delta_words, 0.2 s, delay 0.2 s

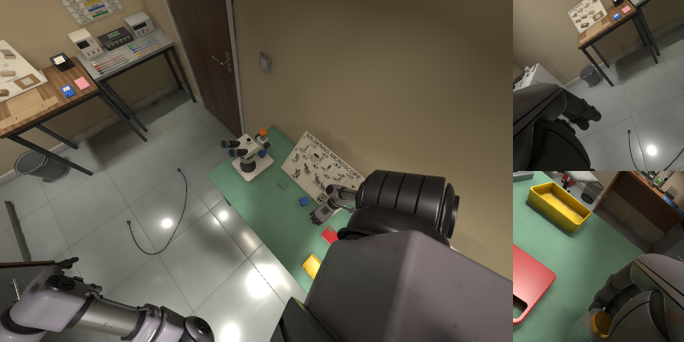R 352 1015 166, 0 100 0, -75 0 -67, 27, tips 15 27 123, 23 70 125, 5 69 125, -12 65 121, -32 67 110. L -483 570 -63, 0 100 0, 84 0 -54, 96, tips 15 12 123, 26 -105 124, 5 -106 125, -16 -106 122, -40 -102 103. Base. Head -57 66. Camera 1057, 0 91 41, 100 0 0

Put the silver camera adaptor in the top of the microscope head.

R left 33 up 55 away 31 tipnear 3 ccw 3 tipleft 2 close 15t501513497i499488498m500495499r500498500l500498499 L right 0 B500500500
